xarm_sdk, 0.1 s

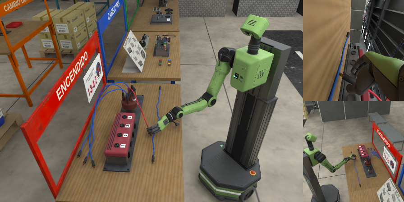R 690 -181 46, 72 -52 -46, 66 70 25, 35, tips 16 21 124, 21 71 125, 4 71 125, -13 71 122. Base. Camera 1259 847 1149, -40 -70 -59, -86 51 -3
arm.set_servo_cartesian([690.0, -181.1, 45.6, 150.9, 58.5, 111.3])
arm.set_gripper_position(308)
arm.move_thumb(15.6, 21.4, 124.1)
arm.move_index(21.2, 71.4, 125.2)
arm.move_middle(3.8, 71.0, 124.9)
arm.move_ring(-12.6, 70.7, 121.5)
base.move(0.0, 0.0, 0.0)

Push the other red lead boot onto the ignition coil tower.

arm.set_servo_cartesian([694.6, -184.7, 42.9, 150.9, 58.4, 111.4])
arm.set_gripper_position(253)
arm.move_thumb(14.6, 23.6, 124.1)
arm.move_index(21.2, 67.4, 125.2)
arm.move_middle(3.8, 66.9, 124.9)
arm.move_ring(-12.6, 65.7, 121.5)
